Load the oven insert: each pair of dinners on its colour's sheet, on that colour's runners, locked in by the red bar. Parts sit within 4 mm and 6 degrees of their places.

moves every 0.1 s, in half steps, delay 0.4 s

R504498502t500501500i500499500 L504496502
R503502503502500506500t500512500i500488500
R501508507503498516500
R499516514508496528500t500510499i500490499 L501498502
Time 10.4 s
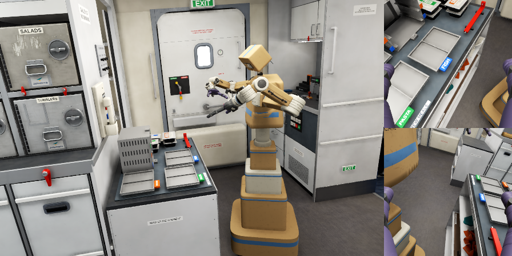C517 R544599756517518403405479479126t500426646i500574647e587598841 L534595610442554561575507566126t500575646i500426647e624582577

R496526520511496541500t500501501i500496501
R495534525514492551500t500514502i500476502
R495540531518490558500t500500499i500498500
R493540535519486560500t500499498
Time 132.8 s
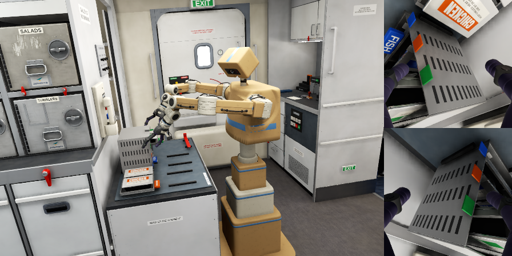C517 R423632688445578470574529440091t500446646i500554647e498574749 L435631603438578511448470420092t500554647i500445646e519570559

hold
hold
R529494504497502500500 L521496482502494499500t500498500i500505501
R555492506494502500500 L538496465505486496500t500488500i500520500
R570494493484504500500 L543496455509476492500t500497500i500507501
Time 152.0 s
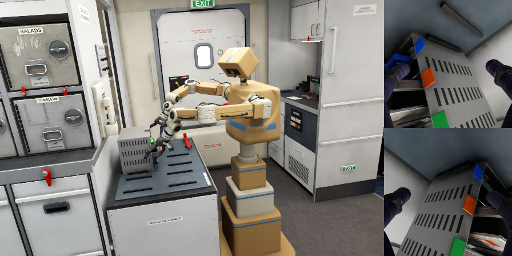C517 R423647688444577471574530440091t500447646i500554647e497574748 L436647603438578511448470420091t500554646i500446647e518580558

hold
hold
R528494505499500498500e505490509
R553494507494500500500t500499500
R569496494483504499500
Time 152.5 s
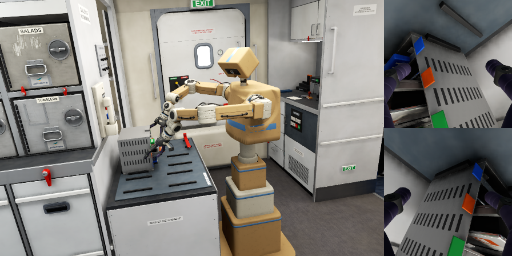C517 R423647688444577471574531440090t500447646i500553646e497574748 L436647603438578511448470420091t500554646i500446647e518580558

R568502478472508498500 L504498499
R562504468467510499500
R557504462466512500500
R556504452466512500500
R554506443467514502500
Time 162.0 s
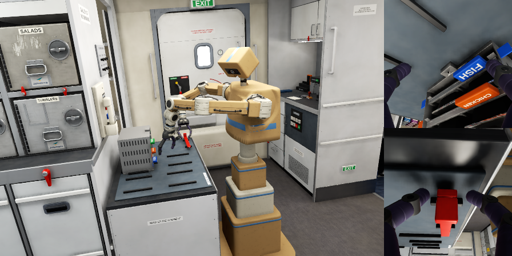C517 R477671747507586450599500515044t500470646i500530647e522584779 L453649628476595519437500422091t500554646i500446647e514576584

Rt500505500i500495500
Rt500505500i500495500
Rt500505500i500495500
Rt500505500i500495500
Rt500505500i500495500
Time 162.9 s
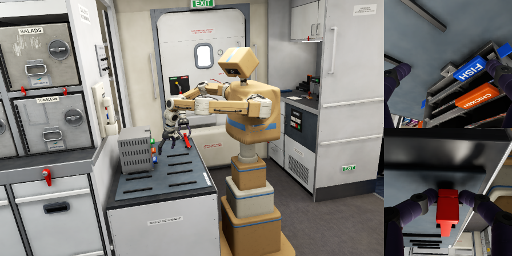C517 R477671747507586450599500515023t500481646i500520647e522584780 L453649628476595519437500422091t500554646i500446647e514576584

Rt500507498
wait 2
R503476497494498500500
R503454495489498499500
R504440489485500497500
R507432484483500496500
R508420475482500497500
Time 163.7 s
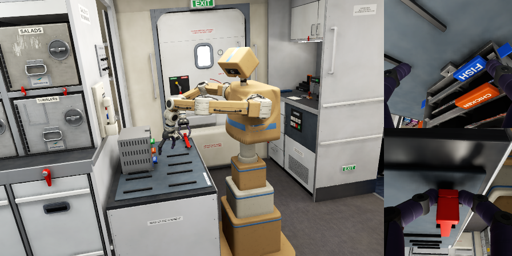C517 R477671747507586450599500515020t500482646i500518646e522584780 L453649628476595519437500422091t500554646i500446647e514576584

R508410467482500497500
R511406454480500496500
R513412447479500494500
R513418439478498495500e504482502
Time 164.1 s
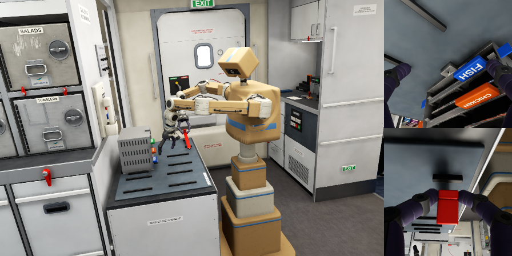C517 R477660745509581442599500515020t500482646i500518646e523581780 L453649628476595519437500422091t500554646i500446647e514576584

R514422433479498497500e508484503
R516426426479500497500
R516436420478500495500
R518444413478500495500
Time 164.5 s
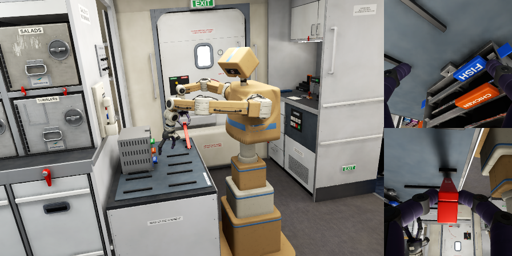C517 R478642737510572432599500515020t500482646i500518646e526578782 L453649628476595519437500422091t500554646i500446647e514576584

R518454413482500497500
R518462416485500497500
R515470422487500498500
R513474429492502499500
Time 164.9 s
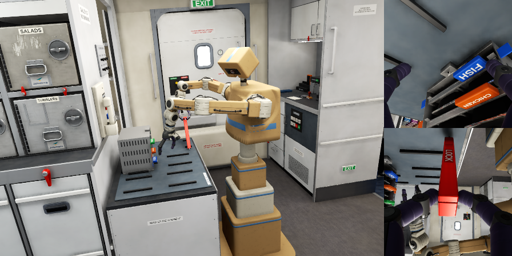C517 R481627722512561422599500515020t500482646i500518646e529576783 L453649628476595519437500422091t500554646i500446647e514576584

R511474436493502501500
R508468457
R505464478
R503474492
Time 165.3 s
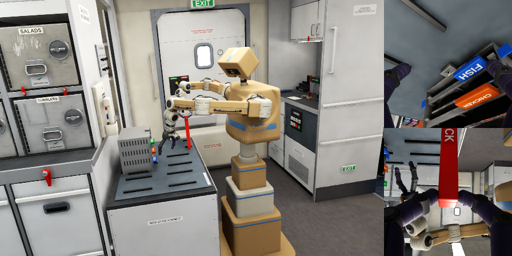C517 R484619705514553416599500516020t500482646i500518646e530578784 L453649628476595519437500422091t500554646i500446647e514576584

hold
hold
R503496497
hold
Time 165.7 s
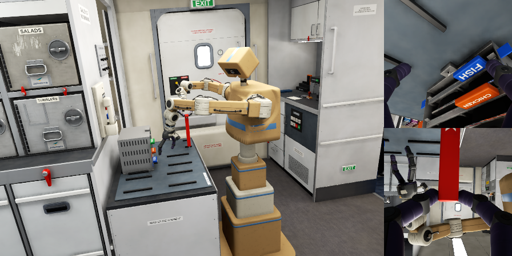C517 R485613695513550415599500515020t500482646i500518646e529578783 L453649628476595519437500422091t500554646i500446647e514576584

Rt500510497i500487496
R500496497500502500500t500520491i500472487
R498496494500504500500t500530483i500458474
R494496487500510500500t500532481i500455470
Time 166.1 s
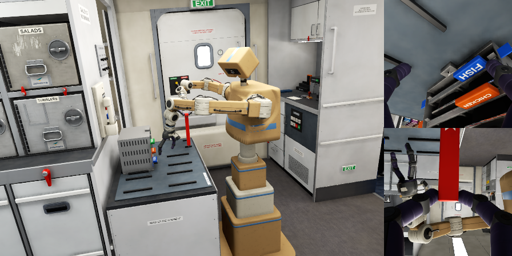C517 R485612695513550414599500515020t500482646i500518646e529578783 L453649628476595519437500422091t500554646i500446647e514576584

R490496479500518500500t500532481i500455470
R484498475502526499500t500531482
R478496469502530499500
R474496464502534499500
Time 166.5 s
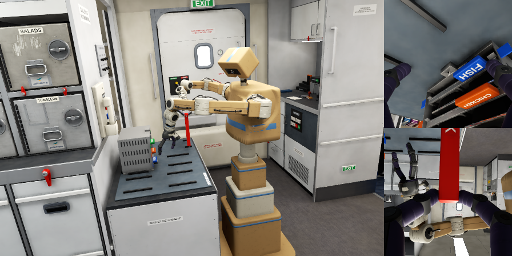C517 R484612695512550414599500514017t500483645i500517646e529578783 L453649628476595519437500422091t500554646i500446647e514576584

R473496462500536500500
R472494461500538500500
R473494460500538500500
R473496460502536499500
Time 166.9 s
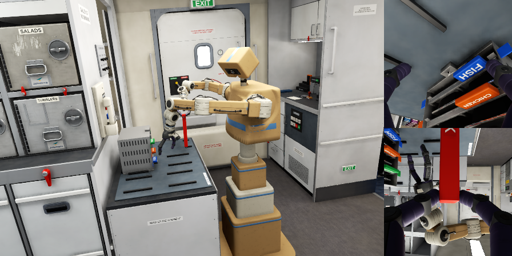C517 R480612690498551414600499498017t500484645i500518646e530579784 L453649628476595519437500422091t500554646i500446647e514576584

R472496461502538499500
R472494461503538500500e458480470
R473494460503536500500e452474459
R472494458500538500500e446472449
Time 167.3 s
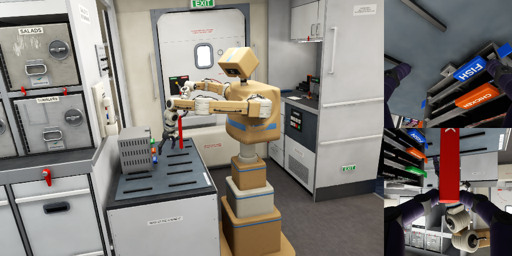C517 R473612682476551417596499472017t500484645i500518646e527579782 L453649628476595519437500422091t500554646i500446647e514576584

R472496458500538500500
R471494459502538499500
R472494461503538500500
R472494458503538500500
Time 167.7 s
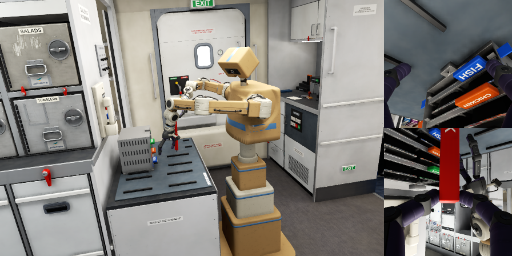C517 R466612674456553427585498448017t500484645i500518646e519575776 L453649628476595519437500422091t500554646i500446647e514576584

R471494457502538499500
R471496459502538499500
R471496459503538500500
R469496458503536500500
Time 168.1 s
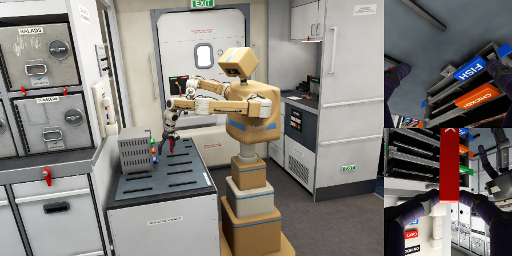C517 R459612667439554442568498427017t500484645i500518646e506568762 L453649628476595519437500422091t500554646i500446647e514576584

R468496459502536499500e497464374
R466496460502534499500e509466384
R463496463501530502500e515474395
R466498469501522502500e515486419
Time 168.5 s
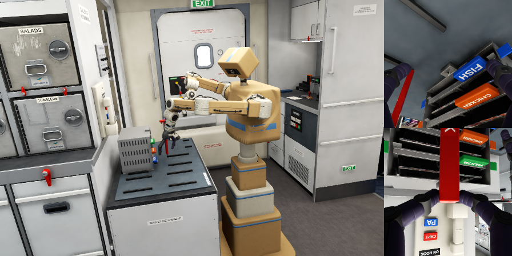C517 R451611659426555460547498412017t500484645i500518646e498558738 L453649628476595519437500422091t500554646i500446647e514576584

R465498475500518500500e509500440
R472498482
R478500490500506500500
R486498496
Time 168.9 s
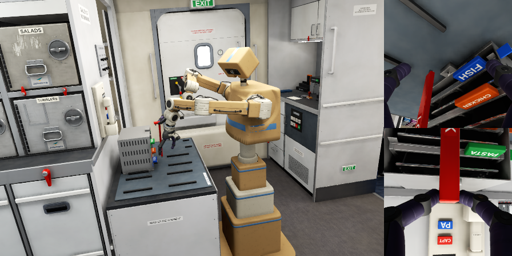C517 R443611651419555479525499403017t500484645i500518646e499551714 L453649628476595519437500422091t500554646i500446647e514576584

R495498497500502500500
hold
hold
hold
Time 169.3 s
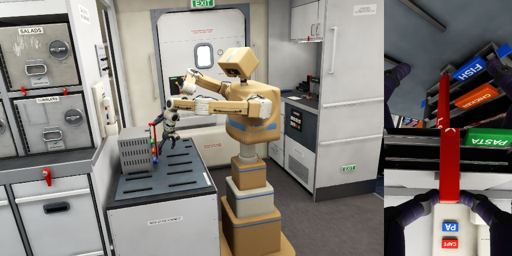C517 R436612647418555486516499401017t500484645i500518646e500552705 L453649628476595519437500422091t500554646i500446647e514576584

hold
hold
R503496503
hold
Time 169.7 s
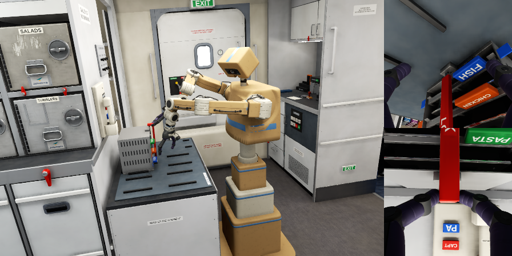C517 R435612646418555487515499401017t500484645i500518646e500552704 L453649628476595519437500422091t500554646i500446647e514576584

hold
hold
hold
R501498502500498500500
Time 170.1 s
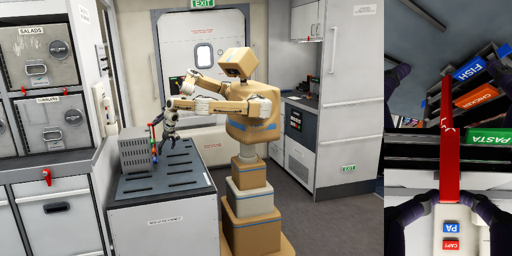C517 R435612646418555487515499401017t500484645i500518646e500552704 L453649628476595519437500422091t500554646i500446647e514576584

R498498501i500454469
R496500501499498498500
R494498500499496498500
R496498501
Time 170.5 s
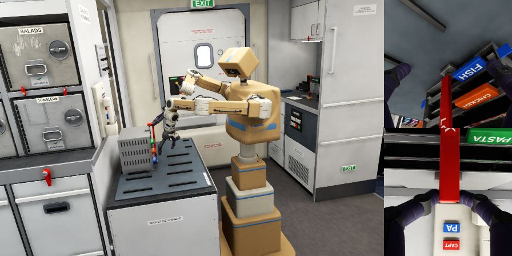C517 R435612646418555487515499401017t500484645i500518646e500552704 L453649628476595519437500422091t500554646i500446647e514576584

R498498501
R500498500499498498500
hold
hold
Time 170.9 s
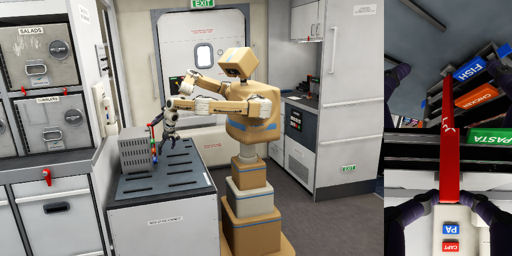C517 R434612646419556485517499401017t500484645i500518646e499553706 L453649628476595519437500422091t500554646i500446647e514576584

hold
hold
hold
hold
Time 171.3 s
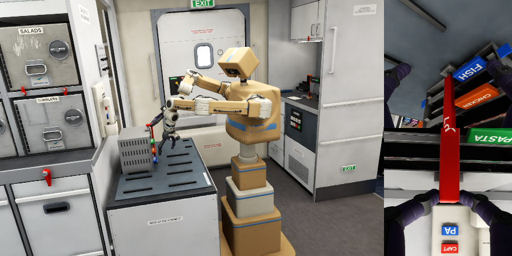C517 R433613646419557484518498402017t500484645i500518646e499553707 L453649628476595519437500422091t500554646i500446647e514576584

hold
hold
R503498500
hold
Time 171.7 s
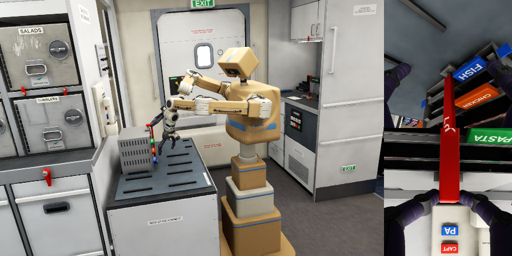C517 R433613646419557484519498402017t500484645i500518646e499553707 L453649628476595519437500422091t500554646i500446647e514576584

hold
R504498502
R504500502
R503502500
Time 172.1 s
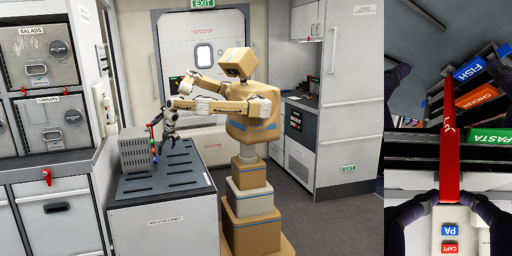C517 R433613646419557483519498402017t500484645i500518646e499553707 L453649628476595519437500422091t500554646i500446647e514576584

R502502499
R499500498
R499498498
R499498498
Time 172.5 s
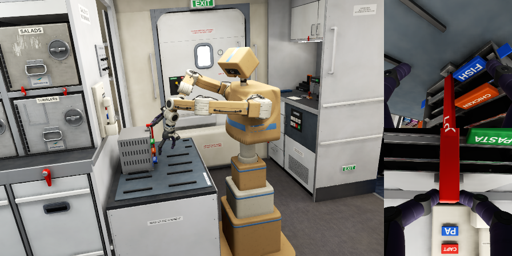C517 R433613647419557484518498402017t500484645i500518646e499553707 L453649628476595519437500422091t500554646i500446647e514576584

R500500500
R502502499
R503506500
R504506499
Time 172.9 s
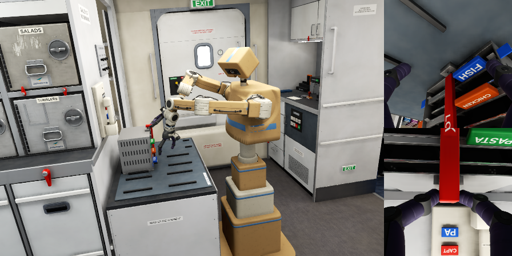C517 R432614646419557484518498402017t500484645i500518646e498554707 L453649628476595519437500422091t500554646i500446647e514576584

R503506500
R504504499
hold
hold
